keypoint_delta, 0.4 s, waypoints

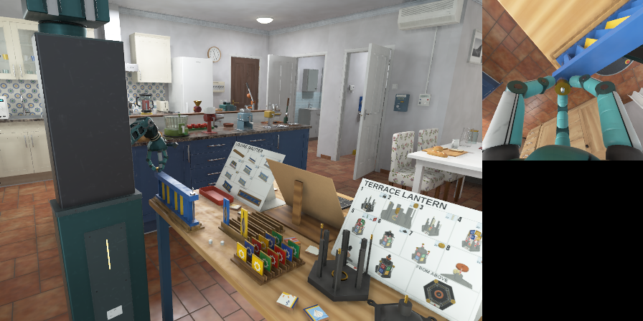R -414 412 1418, 0 100 0, -52 0 -85, 27, tips 0 -23 152, 19 11 152, -17 10 153. Base. Camera 589, 0 25 97, 100 -2 0

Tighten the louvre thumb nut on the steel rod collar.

R500501498498500472501500531t500513495i483491492m517490490 B500500500
